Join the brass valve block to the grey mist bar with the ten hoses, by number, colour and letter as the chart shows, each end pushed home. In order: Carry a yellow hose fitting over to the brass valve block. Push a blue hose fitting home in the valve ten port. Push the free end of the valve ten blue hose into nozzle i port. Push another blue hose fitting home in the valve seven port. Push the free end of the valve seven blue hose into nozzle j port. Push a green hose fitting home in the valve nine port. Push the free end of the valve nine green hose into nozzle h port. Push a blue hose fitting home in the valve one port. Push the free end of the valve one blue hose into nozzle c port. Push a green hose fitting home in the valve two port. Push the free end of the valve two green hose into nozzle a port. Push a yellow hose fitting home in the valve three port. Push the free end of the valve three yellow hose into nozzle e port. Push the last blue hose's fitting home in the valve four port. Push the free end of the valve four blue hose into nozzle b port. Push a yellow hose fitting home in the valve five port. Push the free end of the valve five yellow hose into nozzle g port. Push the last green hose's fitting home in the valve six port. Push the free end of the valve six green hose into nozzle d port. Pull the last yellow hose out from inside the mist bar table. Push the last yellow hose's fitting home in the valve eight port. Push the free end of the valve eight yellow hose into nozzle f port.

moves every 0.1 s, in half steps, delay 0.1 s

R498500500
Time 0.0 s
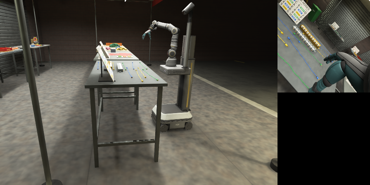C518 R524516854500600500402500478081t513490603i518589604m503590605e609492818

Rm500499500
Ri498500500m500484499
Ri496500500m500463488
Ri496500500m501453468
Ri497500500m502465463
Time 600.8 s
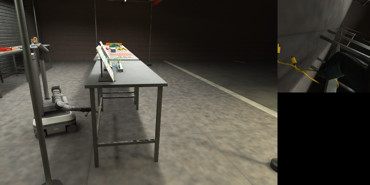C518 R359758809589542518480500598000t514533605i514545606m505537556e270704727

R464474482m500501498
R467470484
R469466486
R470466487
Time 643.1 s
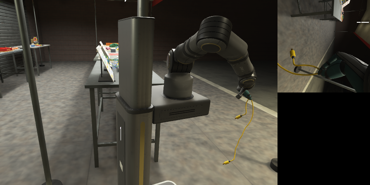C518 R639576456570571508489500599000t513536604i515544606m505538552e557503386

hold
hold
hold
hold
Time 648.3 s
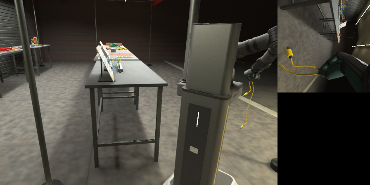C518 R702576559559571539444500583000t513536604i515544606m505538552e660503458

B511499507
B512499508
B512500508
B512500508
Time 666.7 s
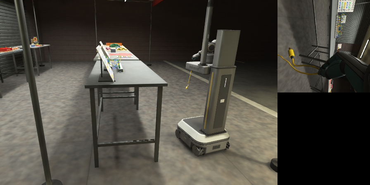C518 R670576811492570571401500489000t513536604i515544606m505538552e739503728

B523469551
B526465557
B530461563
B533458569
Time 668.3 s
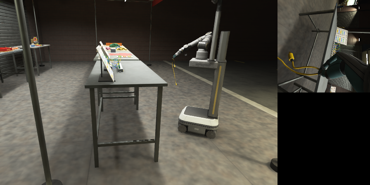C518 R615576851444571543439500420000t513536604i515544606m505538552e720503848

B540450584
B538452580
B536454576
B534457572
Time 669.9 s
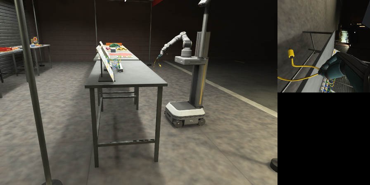C518 R561577846429571502497500400000t513536604i515544606m505538552e653503904

hold
hold
hold
hold
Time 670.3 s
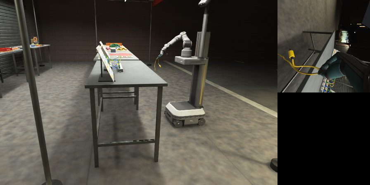C518 R561576846429571502497500400000t513536604i515544606m505538552e653503904

hold
hold
hold
hold
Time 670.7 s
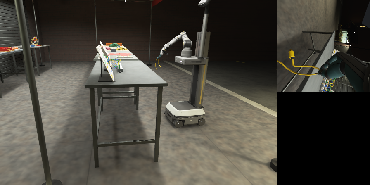C518 R561576846429571502497500400000t513536604i515544606m505538552e653503904

hold
hold
hold
hold
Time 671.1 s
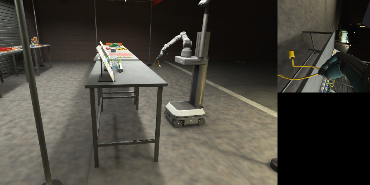C518 R561576846429571502497500400000t513536604i515544606m505538552e653503904

hold
hold
hold
hold
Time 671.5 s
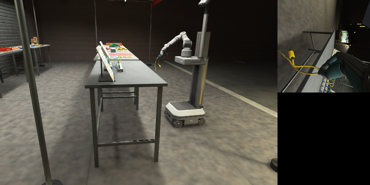C518 R561576846429571502497500400000t513536604i515544606m505538552e653503904

hold
hold
hold
hold
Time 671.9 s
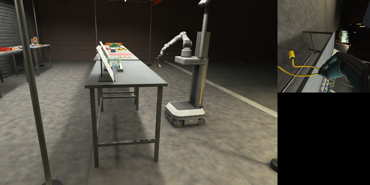C518 R561576846429571502497500400000t513536604i515544606m505538552e653503904

hold
hold
hold
hold
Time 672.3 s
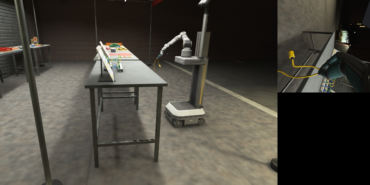C518 R561576846429571502497500400000t513536604i515544606m505538552e653503904

hold
hold
hold
hold
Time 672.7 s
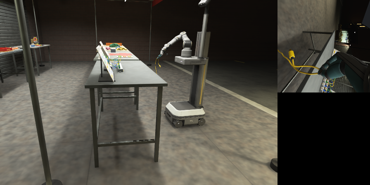C518 R561576846429571502497500400000t513536604i515544606m505538552e653503904

hold
hold
hold
hold
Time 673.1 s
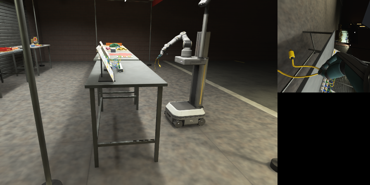C518 R561576846429571502497500400000t513536604i515544606m505538552e653503904

hold
hold
hold
hold
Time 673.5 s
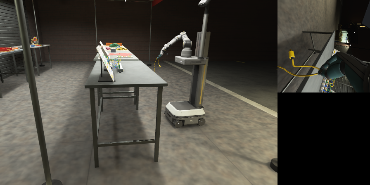C518 R561576846429571502497500400000t513536604i515544606m505538552e653503904

hold
hold
hold
hold
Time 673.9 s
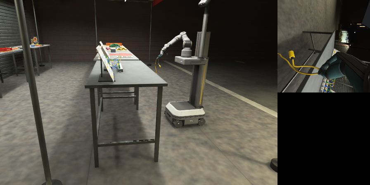C518 R561576846429571502497500400000t513536604i515544606m505538552e653503904

hold
hold
hold
hold
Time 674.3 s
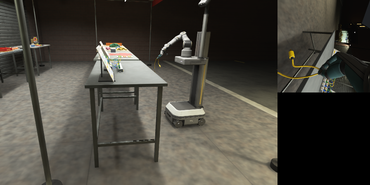C518 R561576846429571502497500400000t513536604i515544606m505538552e653503904

hold
hold
hold
hold
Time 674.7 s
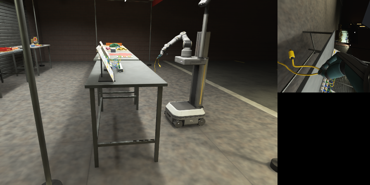C518 R561576846429571502497500400000t513536604i515544606m505538552e653503904

hold
hold
hold
hold
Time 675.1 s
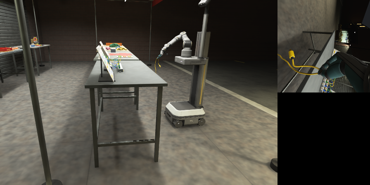C518 R561576846429571502497500400000t513536604i515544606m505538552e653503904

hold
hold
hold
hold
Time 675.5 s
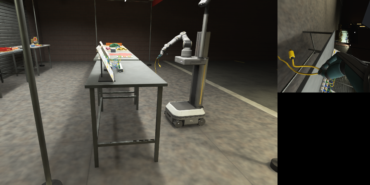C518 R561576846429571502497500400000t513536604i515544606m505538552e653503904

hold
hold
hold
hold
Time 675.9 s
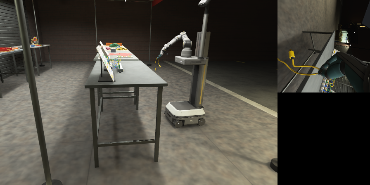C518 R561576846429571502497500400000t513536604i515544606m505538552e653503904

hold
hold
hold
hold
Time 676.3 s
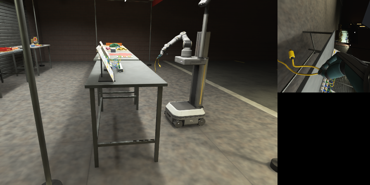C518 R561576846429571502497500400000t513536604i515544606m505538552e653503904

hold
hold
hold
hold
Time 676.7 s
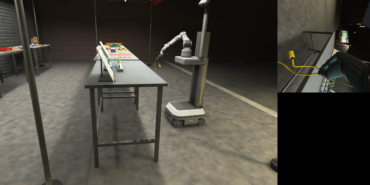C518 R561576846429571502497500400000t513536604i515544606m505538552e653503904

hold
hold
hold
hold
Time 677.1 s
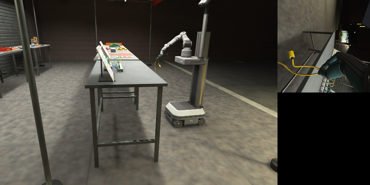C518 R561576846429571502497500400000t513536604i515544606m505538552e653503904

hold
hold
hold
hold
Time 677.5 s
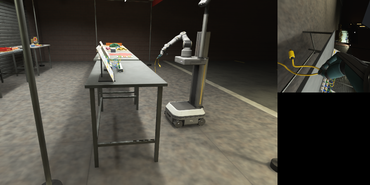C518 R561576846429571502497500400000t513536604i515544606m505538552e653503904

hold
hold
hold
hold
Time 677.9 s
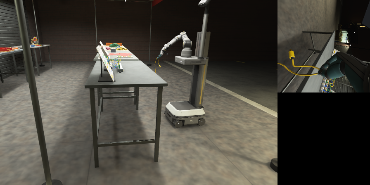C518 R561576846429571502497500400000t513536604i515544606m505538552e653503904

hold
hold
hold
R498490502
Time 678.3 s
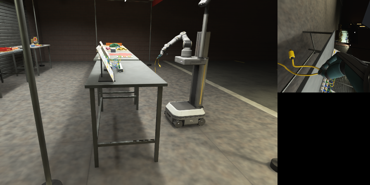C518 R561576846429571502497500400000t513536604i515544606m505538552e653503904

R497478505500502498500
R493452511498504498500
R492428517497506495500
R489410520495510495500
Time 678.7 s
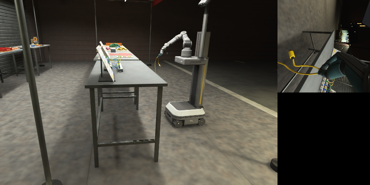C518 R561573847430571503496500400000t513536604i515544606m505538552e654502903

R489400522493514492500
R487398522492516492500
R487396522492518490500
R487396522492518490500
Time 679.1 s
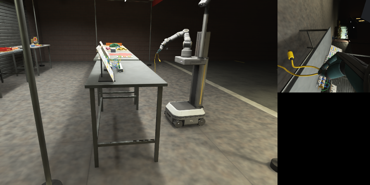C518 R560560850432573505490497401000t513536604i515544606m505538552e660494899

R487396522492518490500
R487396522490518490500
R487396524490518490500
R485396523490520490500e513460458
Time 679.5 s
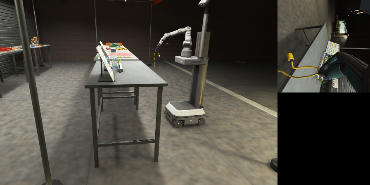C518 R558542854438578508479494402000t513536604i515544606m505538552e664487893

R485396523490520490500e508460455
R485396521492520490500
R487396522492518490500
R487396522492518490500
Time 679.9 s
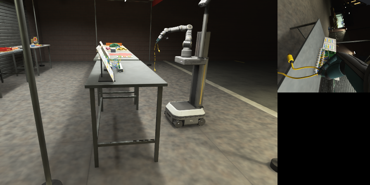C518 R556526858443582511468490406000t513536604i515544606m505538552e666481886

R487396524490518490500
R483398523490520490500
R478398524490520490500
R470402524492520490500e462470461
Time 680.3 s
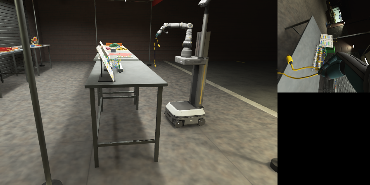C518 R554510862449585512459488410000t513536604i515544606m505538552e665477881

R459406526492518490500e447472462
R445414527492518490500
R432424528492518490500
R420434527492518492500
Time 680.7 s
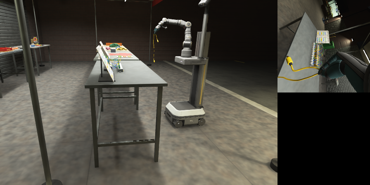C518 R548496866456589512449487415000t513536604i515544606m505538552e658473875

R414444526493516494500
R418458521495512495500
R425472516497510497500
R440484511
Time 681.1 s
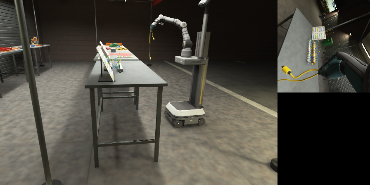C518 R536488869460591512442485420000t513536604i515544606m505538552e642474874

R453492508500506498500
R470496506
hold
hold
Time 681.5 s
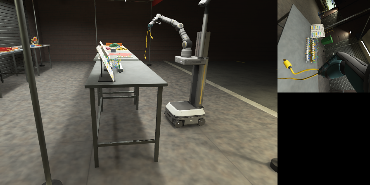C518 R529486870462592513440486421000t513536604i515544606m505538552e632477874

hold
hold
hold
hold
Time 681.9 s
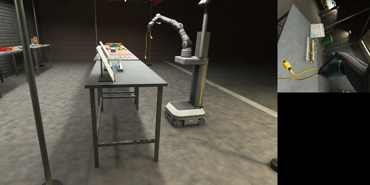C518 R529486871462591513440486421000t513536604i515544606m505538552e631478874

hold
hold
hold
hold
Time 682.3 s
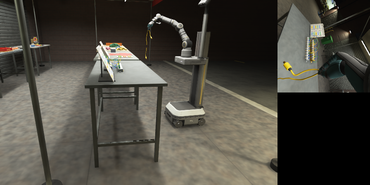C518 R529486871462591513440486421000t513536604i515544606m505538552e631478874

hold
hold
hold
hold
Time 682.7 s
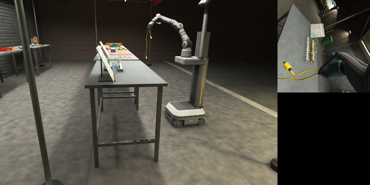C518 R529486871462591513440486421000t513536604i515544606m505538552e631478874

hold
hold
hold
hold
